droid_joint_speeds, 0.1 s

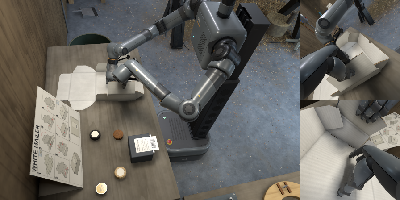R joints 34 25 -41 81 65 -61 -42, 576 -32 15, 1 2 -100, 23 97 2, 67, tips 17 -12 122, 28 100 125, 6 44 75, -13 41 67. L joints 39 48 -43 105 86 -70 -42, 522 82 134, 0 1 -100, 1 100 1, 0, tips 17 -37 123, 24 -53 125, 6 -53 124, -13 -53 122. Torso joints 710. Base. Camera 580 927 1105, -16 -59 -79, -99 13 10

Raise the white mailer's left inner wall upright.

[0.00, 0.00, -0.01, 0.01, -0.01, 0.00, 0.01, 0.45, 0.000, 0.000, 0.000, 0.000, 0.000, 0.000, 0.000, 0.000, 0.000, 0.000, 0.000, 0.000, -0.18, 0.16, 0.21, -0.01, 0.25, 0.02, -0.20, 1.00, 0.000, 0.000, 0.000, 0.000, 0.000, 0.000, 0.000, 0.000, 0.000, 0.000, 0.000, 0.000, 0.000, 0.000, 0.000, 0.00]
